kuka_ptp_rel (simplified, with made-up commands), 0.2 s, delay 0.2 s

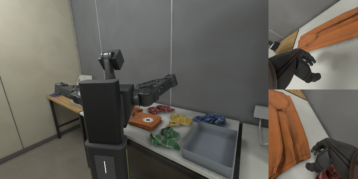R joints 104 39 -112 118 63 -69 87, 486 -101 72, -14 0 -99, 99 1 -14, 33, tips 13 16 104, 18 62 105, 3 62 105, -11 62 102, -23 64 91. L joints 112 71 -122 138 58 -68 75, 407 233 71, -14 0 -99, -99 0 14, 32, tips 12 -17 105, 18 -62 106, 3 -62 106, -11 -62 103, -23 -64 92. Torso joints 613. Base. Camera -693 -297 547, 95 20 -25, 19 -98 -6

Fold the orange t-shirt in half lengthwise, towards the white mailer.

R: PTP_REL {A1 -0.07, A2 1.39, A3 -0.15, A4 0.30, A5 -0.76, A6 3.26, A7 -5.21}
R: GRIP(42.1)
R: SET_thumb({thumb_x 0.1, thumb_y -5.3, thumb_z 0.2})
R: SET_index({index_x 0.0, index_y 4.9, index_z 0.2})
R: SET_middle({middle_x 0.0, middle_y 5.5, middle_z 0.0})
R: SET_ring({ring_x 0.2, ring_y 5.8, ring_z -0.2})
R: SET_little({little_x 0.0, little_y 6.0, little_z 0.0})
L: PTP_REL {A1 -0.90, A2 -3.11, A3 0.66, A4 1.20, A5 -1.94, A6 -2.40, A7 6.51}
L: GRIP(40.6)
L: SET_thumb({thumb_x 0.0, thumb_y 5.1, thumb_z 0.0})
L: SET_index({index_x 0.4, index_y -4.4, index_z 0.8})
L: SET_middle({middle_x 0.0, middle_y -4.9, middle_z 0.0})
L: SET_ring({ring_x 0.0, ring_y -4.9, ring_z 0.0})
L: SET_little({little_x -0.1, little_y -4.4, little_z 0.0})
